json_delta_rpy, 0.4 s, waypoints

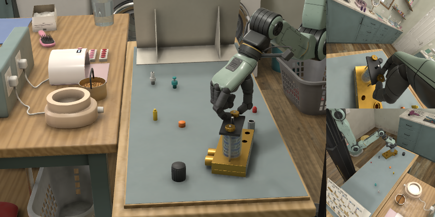R 504 259 140, 1 0 -100, 96 27 1, 14, tips 22 30 129, 24 76 131, 8 52 89, -13 48 79. Base. Camera 1059 1447 808, -26 -86 -44, -95 31 -3

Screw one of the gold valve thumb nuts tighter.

{"arm": {"position": {"x": -0.7, "y": -0.2, "z": 0.0}, "rotation": {"roll": 0.1, "pitch": 0.2, "yaw": -4.4}, "grip": 0.07, "thumb": {"thumb_x": 0.0, "thumb_y": 5.9, "thumb_z": -1.5}, "index": {"index_x": 0.9, "index_y": -7.6, "index_z": -2.7}, "middle": {"middle_x": 0.0, "middle_y": 0.0, "middle_z": -1.4}, "ring": {"ring_x": 0.0, "ring_y": 0.0, "ring_z": -0.9}}, "base": {"forward": -0.1, "left": 0.0, "turn_left": 0.0}}
